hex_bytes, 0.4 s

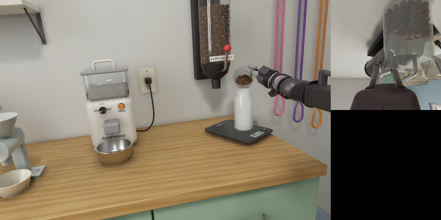R 328 130 984, -45 -30 84, -78 60 -20, 6. Camera 378, -2 27 96, 100 8 0

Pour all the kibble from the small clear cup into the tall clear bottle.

7FB8007FD7FF7F37E5FFF
